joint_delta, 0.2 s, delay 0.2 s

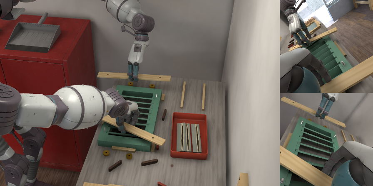R joints 114 43 -120 104 101 -27 -23, 657 -73 78, -1 0 -100, 30 95 0, 31, tips 22 34 153, 34 86 154, 9 86 154. L joints 79 65 -73 105 105 -59 -58, 605 266 96, 0 0 -100, -7 100 0, 31, tips 21 -32 153, 33 -84 154, 9 -84 155. Torso joints 496. Base. Camera 986 -1156 1167, -19 76 -63, 97 24 -1

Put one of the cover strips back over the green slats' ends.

R469472545522154464982485t501511497i500494499m500495498 L500499500500500499502485t501486497i499506498m500507498 B500500500
